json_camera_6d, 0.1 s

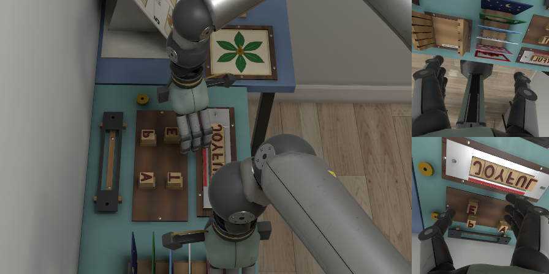R -42 -26 1376, -5 58 81, 35 77 -53, 95, tips 0 -58 146, 23 54 147, 0 55 147, -23 55 147. L 30 196 1026, -5 55 84, -9 -83 54, 126, tips 0 76 145, 23 -74 147, 0 -74 147, -23 -74 147. Base. Camera 1214, 5 -55 -84
{"right": {"position": [-0.042, -0.026, 1.376], "rotation": [0.934, -0.263, 0.241, 0.353, 0.770, -0.531], "gripper": 0.095, "thumb": [0.000, -0.058, 0.146], "index": [0.023, 0.054, 0.147], "middle": [0.000, 0.055, 0.147], "ring": [-0.023, 0.055, 0.147]}, "left": {"position": [0.030, 0.196, 1.026], "rotation": [-0.995, 0.050, -0.088, -0.090, -0.835, 0.543], "gripper": 0.126, "thumb": [0.000, 0.076, 0.145], "index": [0.023, -0.074, 0.147], "middle": [0.000, -0.074, 0.147], "ring": [-0.023, -0.074, 0.147]}, "base": [0.000, 0.000, 0.000]}

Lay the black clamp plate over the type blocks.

{"right": {"position": [-0.058, -0.021, 1.373], "rotation": [0.998, 0.046, 0.041, -0.013, 0.814, -0.581], "gripper": 0.092, "thumb": [0.000, -0.060, 0.145], "index": [0.023, 0.052, 0.147], "middle": [0.000, 0.054, 0.147], "ring": [-0.023, 0.054, 0.147]}, "left": {"position": [0.030, 0.196, 1.026], "rotation": [-0.995, 0.051, -0.087, -0.091, -0.835, 0.543], "gripper": 0.126, "thumb": [0.000, 0.076, 0.145], "index": [0.023, -0.074, 0.147], "middle": [0.000, -0.074, 0.147], "ring": [-0.023, -0.074, 0.147]}, "base": [0.000, 0.000, 0.000]}
